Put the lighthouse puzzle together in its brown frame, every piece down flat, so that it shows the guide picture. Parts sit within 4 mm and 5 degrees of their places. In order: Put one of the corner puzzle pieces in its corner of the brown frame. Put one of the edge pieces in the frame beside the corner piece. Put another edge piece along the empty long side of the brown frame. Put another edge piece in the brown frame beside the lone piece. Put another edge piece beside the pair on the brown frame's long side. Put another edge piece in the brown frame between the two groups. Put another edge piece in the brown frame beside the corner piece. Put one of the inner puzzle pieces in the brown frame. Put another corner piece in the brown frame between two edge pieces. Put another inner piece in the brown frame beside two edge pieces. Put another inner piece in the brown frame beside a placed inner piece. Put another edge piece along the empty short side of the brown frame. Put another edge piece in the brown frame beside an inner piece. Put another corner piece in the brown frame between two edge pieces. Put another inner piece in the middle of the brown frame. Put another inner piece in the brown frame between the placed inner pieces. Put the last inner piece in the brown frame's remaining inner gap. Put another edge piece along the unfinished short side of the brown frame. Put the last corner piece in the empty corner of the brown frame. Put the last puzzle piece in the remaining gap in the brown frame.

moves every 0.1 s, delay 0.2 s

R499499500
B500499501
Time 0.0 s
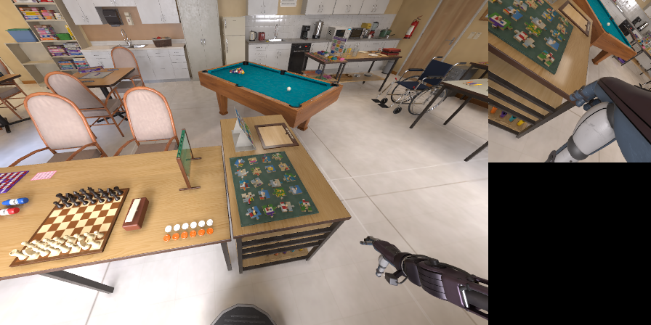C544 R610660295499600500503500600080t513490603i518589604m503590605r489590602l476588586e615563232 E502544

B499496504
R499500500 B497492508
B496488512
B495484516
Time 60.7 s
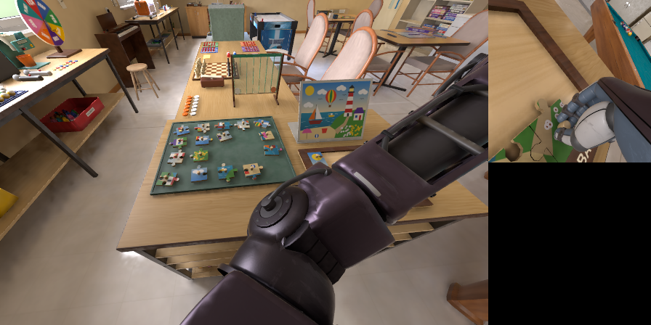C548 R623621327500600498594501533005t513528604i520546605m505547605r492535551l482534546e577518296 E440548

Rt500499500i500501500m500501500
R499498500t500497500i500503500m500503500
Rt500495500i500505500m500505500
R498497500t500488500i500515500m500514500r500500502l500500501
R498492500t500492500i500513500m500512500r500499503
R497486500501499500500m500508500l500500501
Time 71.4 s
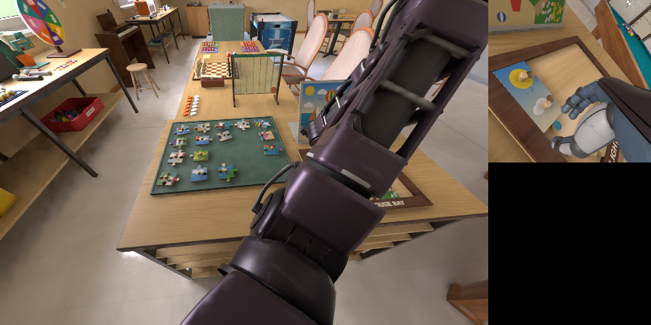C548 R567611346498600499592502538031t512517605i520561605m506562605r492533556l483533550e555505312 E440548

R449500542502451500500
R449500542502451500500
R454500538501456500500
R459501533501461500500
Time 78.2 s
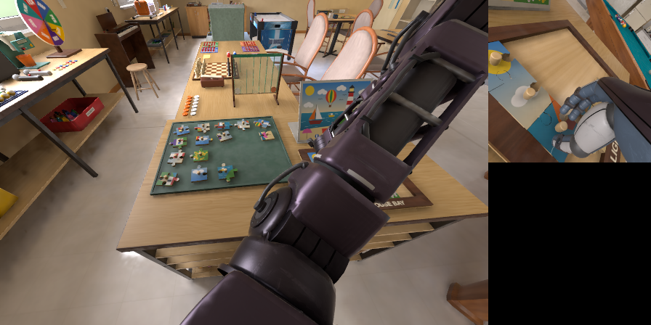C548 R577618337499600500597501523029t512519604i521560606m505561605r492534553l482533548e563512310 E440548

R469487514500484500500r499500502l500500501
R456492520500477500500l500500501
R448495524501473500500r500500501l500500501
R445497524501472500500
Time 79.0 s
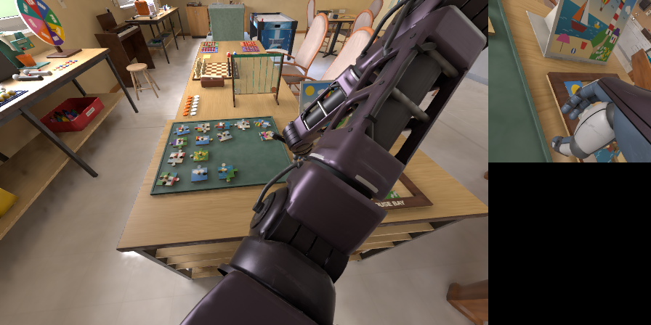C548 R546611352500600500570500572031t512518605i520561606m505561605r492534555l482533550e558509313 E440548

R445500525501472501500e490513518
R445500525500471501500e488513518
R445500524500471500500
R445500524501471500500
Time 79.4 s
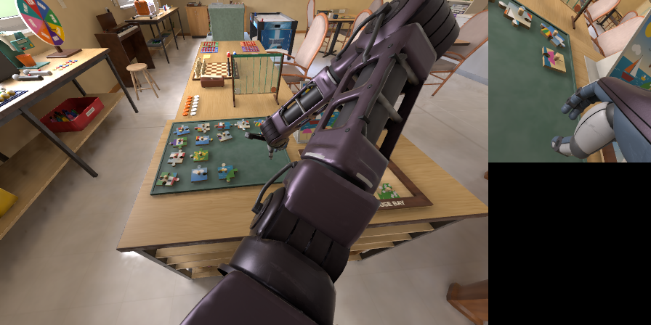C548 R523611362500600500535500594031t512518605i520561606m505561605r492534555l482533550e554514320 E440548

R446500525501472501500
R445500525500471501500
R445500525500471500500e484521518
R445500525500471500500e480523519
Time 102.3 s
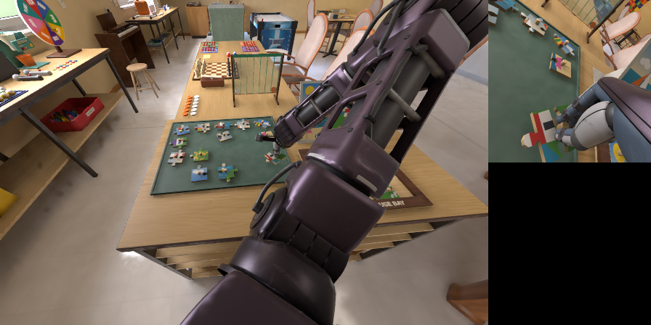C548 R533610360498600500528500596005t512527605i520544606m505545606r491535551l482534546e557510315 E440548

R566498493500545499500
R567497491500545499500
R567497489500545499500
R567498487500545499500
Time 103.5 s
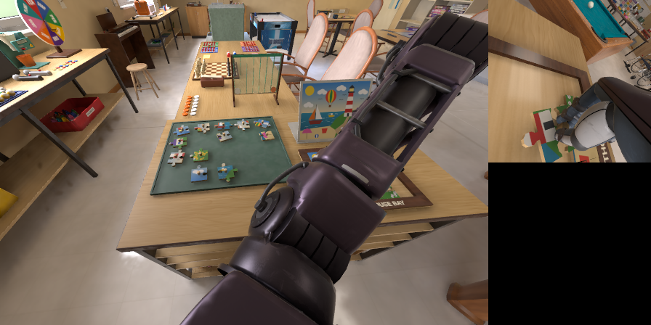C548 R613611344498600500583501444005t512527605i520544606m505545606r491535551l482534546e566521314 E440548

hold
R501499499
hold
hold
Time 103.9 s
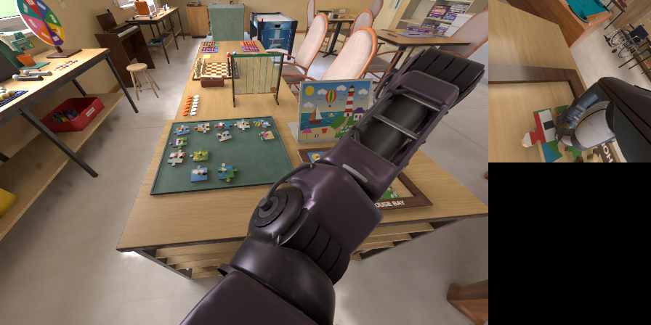C548 R622613341498600501569502428005t512527605i520544606m505545606r491535551l482534546e569528315 E440548

R499499500
R499501501500499499500
R498503501
R498505501501498499500
R498505500501498499500
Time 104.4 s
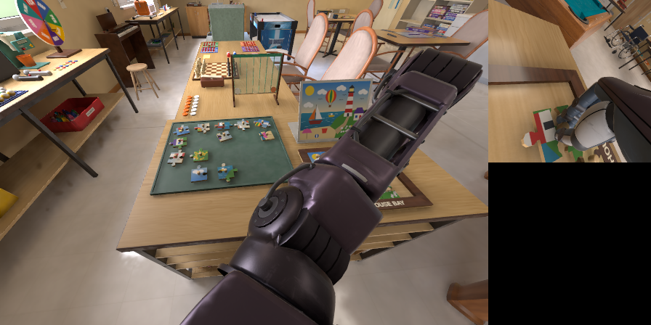C548 R622613341500600501570501429005t512527605i520544606m505545606r491535551l482534546e569529315 E440548

R499505500
R499505500
R499505500500500499500
R498504500
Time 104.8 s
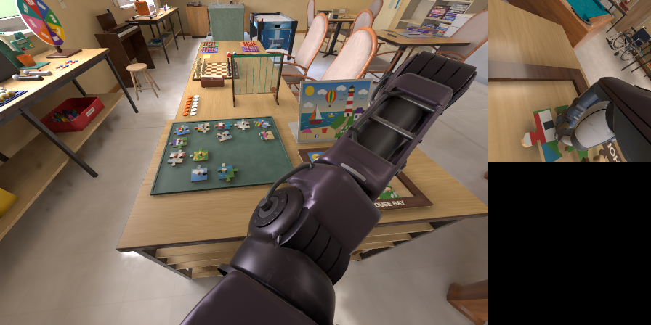C548 R622616342500600502571501430005t512527605i520544606m505545606r491535551l482534546e569530316 E440548

R498503499
R499503499
R499503499
R498504500
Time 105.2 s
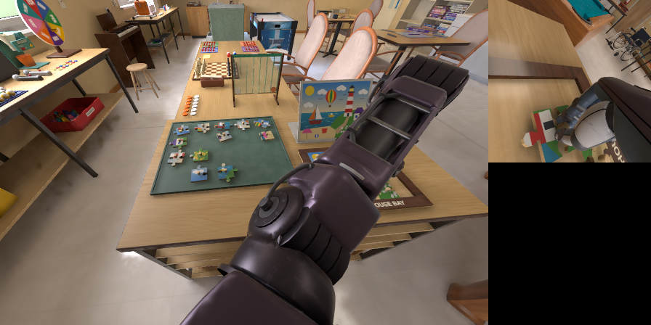C548 R622618342501600502571500430005t512527605i520544606m505545606r491535551l482534546e569531316 E440548

R497504499
R497503499
hold
hold
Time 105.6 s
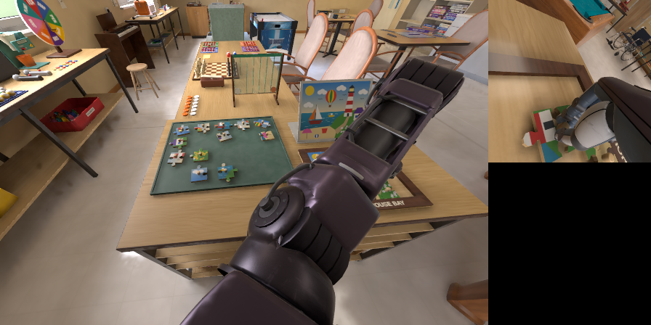C548 R622620342501600502571501430005t513527605i520544606m505545606r491535551l482534546e569532317 E440548

hold
Rt501503499m500499500
Rt500499500m500499500
R499498499t500498500i500502501m500502500
Rt500496500i500505501m500505500
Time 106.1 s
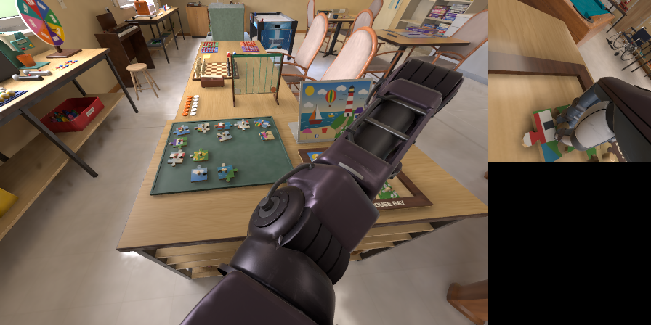C548 R622620342501600502571501430005t512527605i520544606m505545606r491535551l482534546e569533317 E440548

Rt501491499i499515500m500512499r500500501l500500501
R498497500t500488499i500520499m500514499r500499502
R498491500t500495500i500511498m500511500r500499503l500500501
R497485499500499500500i501507499m500505500l500500501
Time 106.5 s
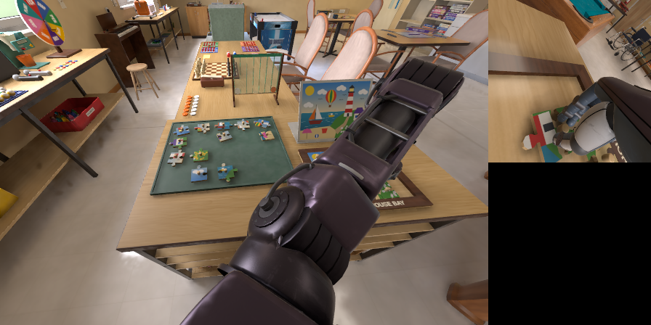C548 R622620341501600502571501430020t513520605i519551607m505553605r491535551l482534546e569532317 E440548

R489483499500495500500t500502500r500500502l500500501
R477484499500488500500i500501500r500500502l500500501
R460487501500477499500l500500501
R444491503499467499500
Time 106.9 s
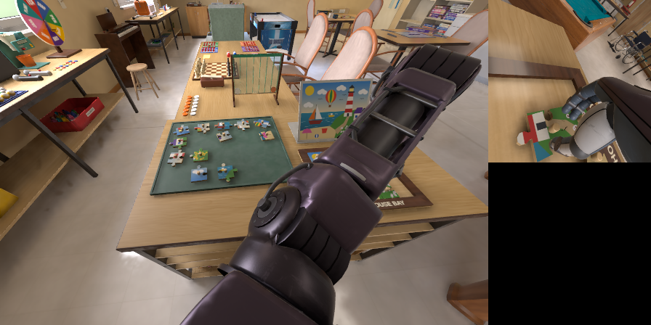C548 R619614341501600502575500434032t512517605i520562605m505561605r491534554l481534548e568528316 E440548

R435495507499461499500e471465501
R433497510499458500500e474473501
R436499513499458501500e481481499
R439499516499459501500
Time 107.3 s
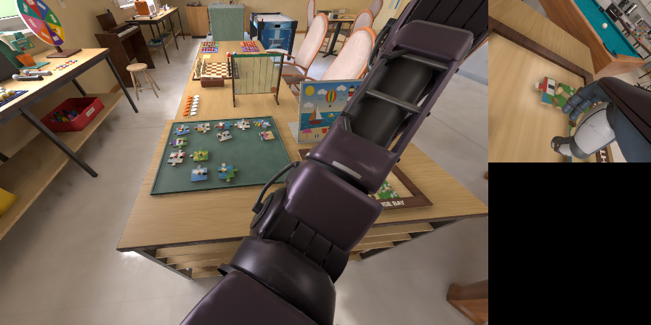C548 R597611343502600502597498475031t512517604i520561605m505561605r491534555l481534549e559512315 E440548

R443499521499459501500
R445500525500459500500
R448500529500459500500
R450500532500458500500
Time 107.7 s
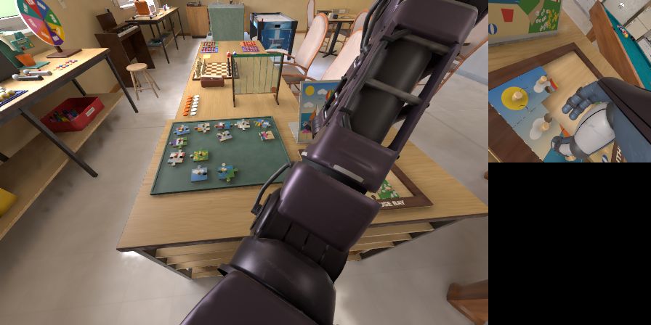C548 R573610351501600500594499534031t512517604i519561605m505561605r491534555l481534549e552506315 E440548

R453500536500458500500
R455500540500458500500
R457499545500458500500
R460499548500459501500e493513516
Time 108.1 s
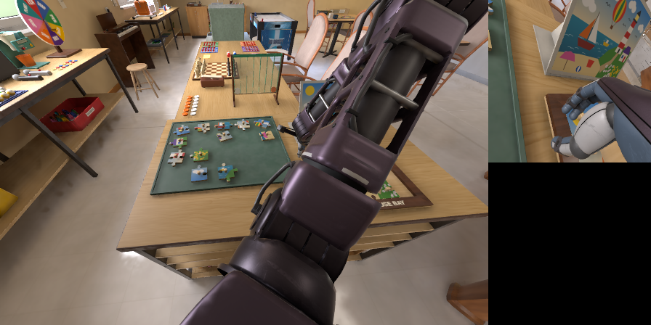C548 R552611364501600500558499581031t512517604i519561605m505561605r491534555l481534549e552507316 E440548

R464499552500459501500e490516520
R466500555501459500500e487521523
R471500554501462500500
R476501549501467500500
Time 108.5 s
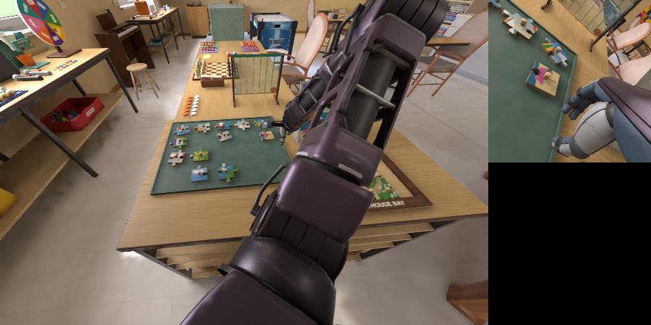C548 R536611384500600499502501600031t512517604i519561605m505561605r491534555l481534549e549512322 E440548

R484501537501477501500
R491501525501485501500
R497500513502493501500
hold
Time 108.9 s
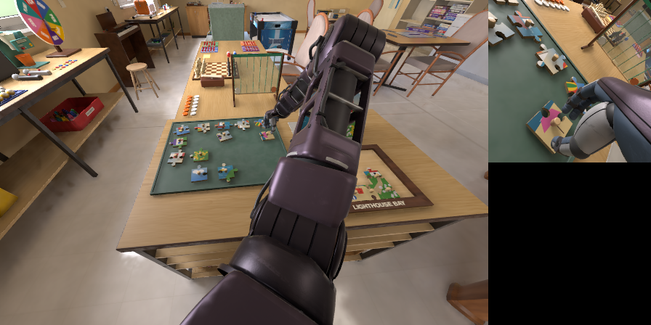C548 R527612401501600498461502592031t512517604i519561605m505561605r491534555l481534549e542522331 E440548

hold
hold
hold
hold
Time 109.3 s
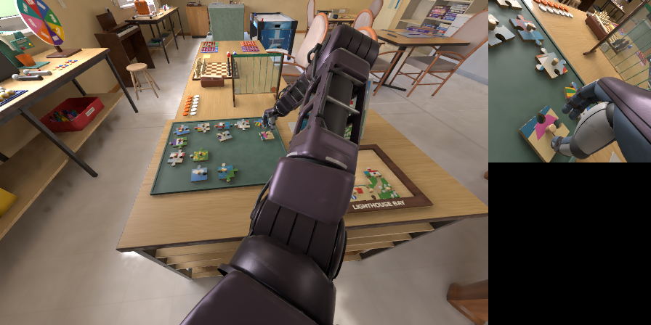C548 R526612404500600500458500591031t512517604i519561605m505561605r491534555l481534549e542525333 E440548

hold
R500499500
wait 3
R499506499t500505500i500495500m500496500l501499502
R498512499
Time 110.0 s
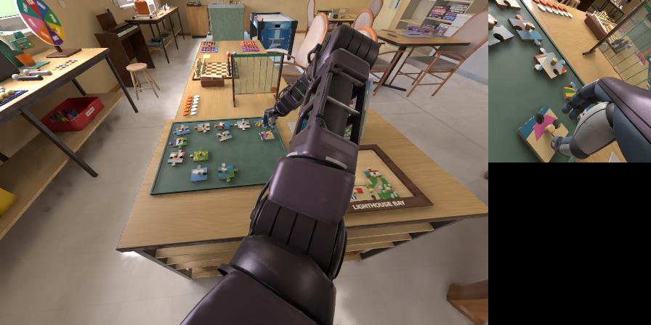C548 R527612404500600500458500591031t512517604i519561605m505561605r491534555l481534549e542525333 E440548

R498516499i500495500m500496500l501499501
R498517499t500504500i500495500m500496500
R499513499t500504500i500495500m500496500
R500509499t500504500i500495500m500496500
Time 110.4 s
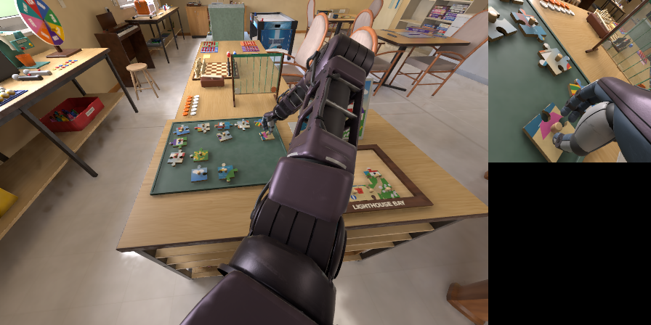C548 R526617404500600500458500591022t513522604i519556605m505557605r491534555l482533550e543528334 E440548

Rt500504500i500495500m500496500
Rt500504500i500495500m500496500
Rt500504500i500494500m500495500
Rt500504500i500494500m500495500
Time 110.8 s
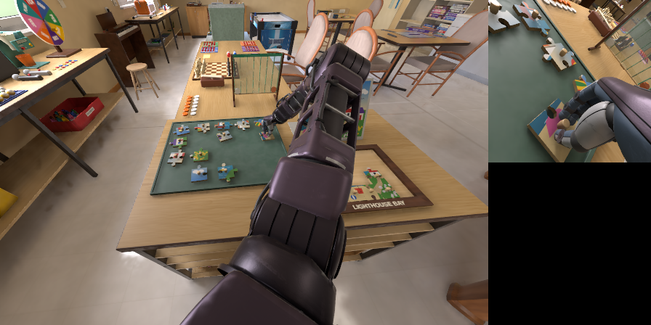C548 R526621404500600500458500591011t513527604i520550606m505552605r491534555l482533550e544532335 E440548

Rt500499500i500499499m500495500
R499500499t500503499i500497499m500499500
Rt501506498m500500499r500500498l500500499
R499496499l500500498
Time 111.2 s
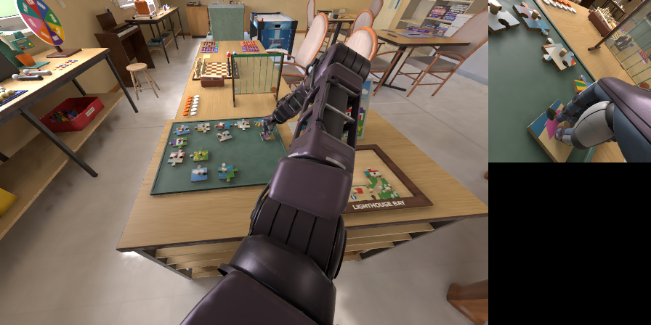C548 R526621404500600500458500591006t512527605i520546606m505547606r491534555l482533550e544532335 E440548

R499490499t501506498i499497499m500499499r500500497
R501483494500502500500t500505499m500497499l500500498
R504478486500506500500r500501498
R509479472500513500500
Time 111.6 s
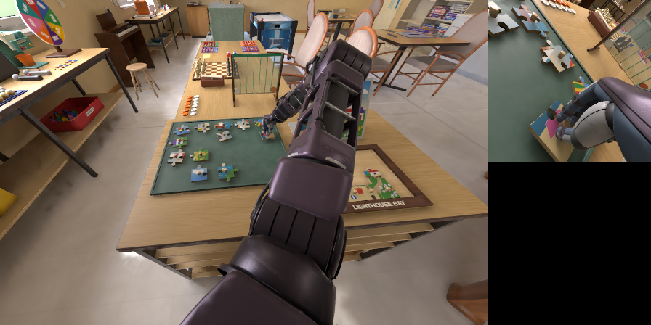C548 R526618404500600500458500591005t513530604i520546606m505549605r491534553l482533548e543530334 E440548

R516483456500522500500
R522489446500528500500
R526494441499531500500
R528497441499532499500e517480473
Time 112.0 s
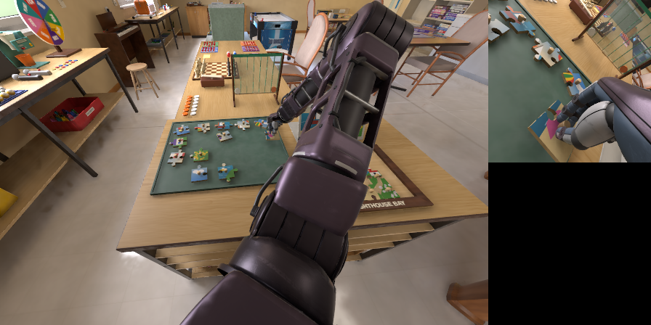C548 R531611391499600501481499598005t512529605i520546606m505548605r492535552l482533547e547518327 E440548

R529498442499532499500e514483476
R531498443499532500500e512486477
R533499444499532500500
R535500446499532499500
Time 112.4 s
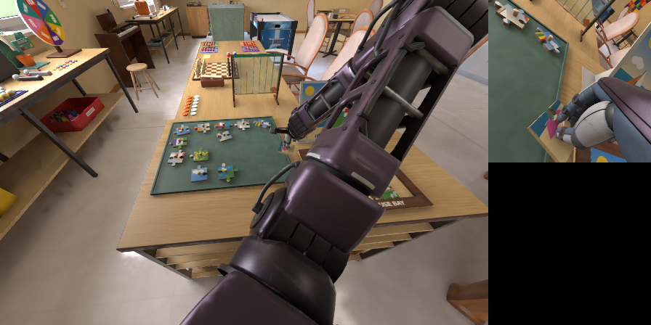C548 R543610367500600501525500597005t512529605i520546606m505548605r492535552l482533547e556510315 E440548

R537500448499533499500
R539501449499533499500
R541501450499532499500e508495481
R541502453500531500500e507496483
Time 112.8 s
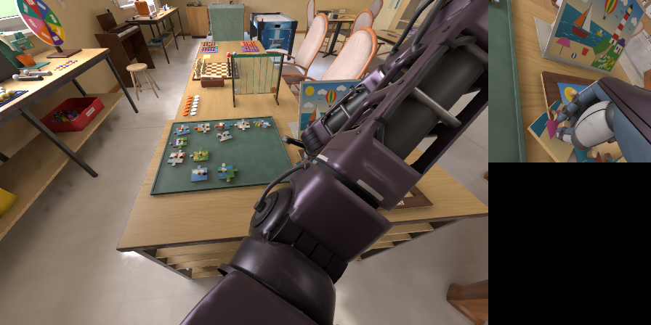C548 R558609345499600500566500575005t512529605i520546606m505548605r492535552l482533547e562506305 E440548

R538502459500528500500t502505499r500500499l501501499e507497485
R530504468499522499500
R521507478499515499500
R512507488499509499500
